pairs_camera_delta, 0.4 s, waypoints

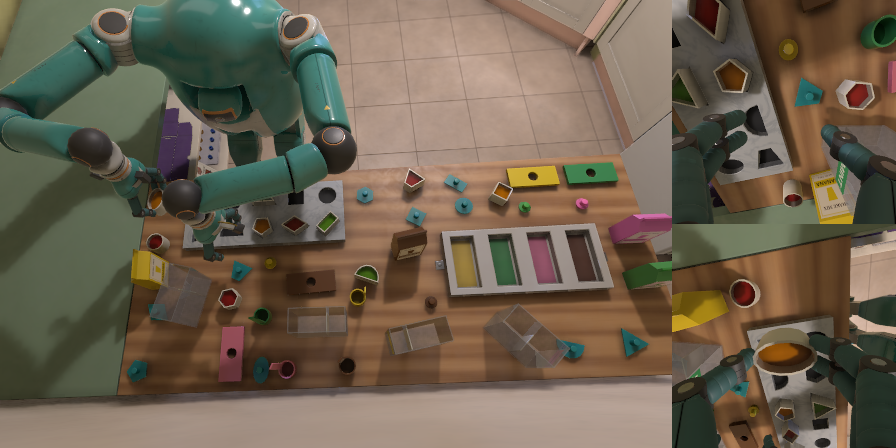R -448 -62 926, 7 36 93, 8 -93 35, 51, tips 0 -35 145, 12 32 147, -12 33 146. L -267 37 909, 7 35 93, -27 91 -32, 73, tips 0 45 145, 12 -44 146, -12 -44 147. Base. Camera 1841, -6 -35 -93

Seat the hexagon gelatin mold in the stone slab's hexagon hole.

R: position x=+1 y=+1 z=+0 rotation rx=-0.1 ry=-0.1 rz=-0.1 grip=-14 thumb thumb_x=+0 thumb_y=+15 thumb_z=-3 index index_x=+0 index_y=-12 index_z=-2 middle middle_x=+0 middle_y=-13 middle_z=-2 | L: position x=+1 y=+1 z=+0 rotation rx=+0.0 ry=-0.1 rz=+0.0 grip=+1 thumb thumb_x=+0 thumb_y=+0 thumb_z=+0 index index_x=+0 index_y=+0 index_z=+0 middle middle_x=+0 middle_y=+0 middle_z=+0 | base forward=-30 left=-10 turn_left=-6.0
